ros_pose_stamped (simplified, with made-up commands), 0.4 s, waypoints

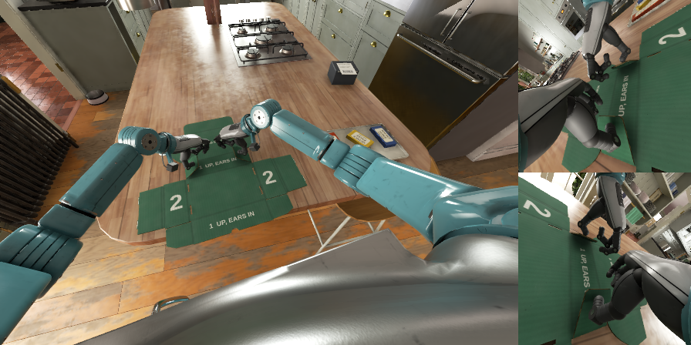R 564 -69 963, 5 7 -100, 62 78 9, 28, tips 17 17 107, 16 76 108, 6 44 75. L 564 48 961, 5 -7 -100, -62 78 -8, 28, tips 17 -17 107, 16 -77 107, 6 -44 74. Base. Head -18 55. Camera 101 -22 1474, 55 -18 -82, -31 -95 0
right_pose: {position: {x: 0.5642, y: -0.0691, z: 0.9626}, orientation: {x: 0.326, y: 0.944, z: 0.042, w: 0.014}}
right_gripper: {position: 0.0285}
right_thumb: {thumb_x: 0.0165, thumb_y: 0.0167, thumb_z: 0.1069}
right_index: {index_x: 0.0161, index_y: 0.0764, index_z: 0.1078}
right_middle: {middle_x: 0.0062, middle_y: 0.0440, middle_z: 0.0747}
left_pose: {position: {x: 0.5636, y: 0.0481, z: 0.9609}, orientation: {x: -0.326, y: 0.944, z: -0.040, w: 0.012}}
left_gripper: {position: 0.0283}
left_thumb: {thumb_x: 0.0165, thumb_y: -0.0169, thumb_z: 0.1066}
left_index: {index_x: 0.0162, index_y: -0.0766, index_z: 0.1074}
left_middle: {middle_x: 0.0062, middle_y: -0.0438, middle_z: 0.0745}
base: {forward: 0.0000, left: 0.0000, turn_left: 0.000}
head: {pan: -0.316, tilt: 0.959}

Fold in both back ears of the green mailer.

right_pose: {position: {x: 0.5682, y: -0.0583, z: 0.9356}, orientation: {x: 0.448, y: 0.892, z: 0.056, w: 0.031}}
right_gripper: {position: 0.0287}
right_thumb: {thumb_x: 0.0155, thumb_y: 0.0165, thumb_z: 0.1068}
right_index: {index_x: 0.0161, index_y: 0.0766, index_z: 0.1079}
right_middle: {middle_x: 0.0062, middle_y: 0.0440, middle_z: 0.0748}
left_pose: {position: {x: 0.5685, y: 0.0374, z: 0.9344}, orientation: {x: -0.448, y: 0.892, z: -0.057, w: 0.028}}
left_gripper: {position: 0.0287}
left_thumb: {thumb_x: 0.0155, thumb_y: -0.0158, thumb_z: 0.1066}
left_index: {index_x: 0.0161, index_y: -0.0766, index_z: 0.1079}
left_middle: {middle_x: 0.0062, middle_y: -0.0439, middle_z: 0.0748}
base: {forward: 0.0001, left: -0.0001, turn_left: 0.000}
